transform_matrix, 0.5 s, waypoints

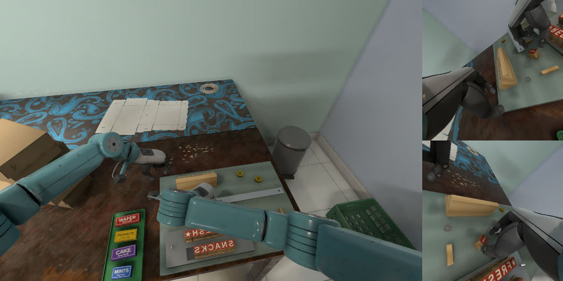R 421 -35 819, 2 2 -100, 67 -75 0, 17, tips 15 25 124, 15 69 126, 7 44 75. L 554 95 840, 0 1 -100, -37 93 1, 19, tips 15 -23 124, 15 -71 126, 6 -43 74. Base. Camera 130 -14 1421, 69 -12 -72, -18 -98 0
right matrix: 0.745 0.666 0.021 0.421 0.666 -0.746 0.024 -0.035 0.032 -0.004 -0.999 0.819; gripper: 0.017; thumb: 0.015 0.025 0.124; index: 0.015 0.069 0.126; middle: 0.007 0.044 0.075
left matrix: -0.930 -0.367 -0.002 0.554 -0.367 0.930 0.006 0.095 -0.001 0.006 -1.000 0.840; gripper: 0.019; thumb: 0.015 -0.023 0.124; index: 0.015 -0.071 0.126; middle: 0.006 -0.043 0.074
base: 0.000 0.000 0.000

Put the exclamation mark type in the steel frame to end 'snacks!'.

right matrix: 0.779 0.626 0.000 0.428 0.626 -0.779 0.001 -0.037 0.001 -0.001 -1.000 0.811; thumb: 0.016 0.024 0.124
left matrix: -0.930 -0.367 -0.002 0.553 -0.367 0.930 0.006 0.095 -0.001 0.006 -1.000 0.840; gripper: 0.020
